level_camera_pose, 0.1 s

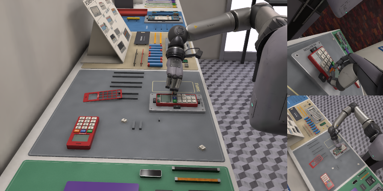R 97 441 771, -13 98 -15, -8 -16 -98, 3, tips 14 27 90, 15 50 92, 6 36 57, -8 35 50. Base. Camera 473, 0 50 87, 100 1 0
R524610443487598485492484402003t500500500i500500500m500500500r500500500 B500500500

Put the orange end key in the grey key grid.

R524612443485598485492484402001t500504498i501497498
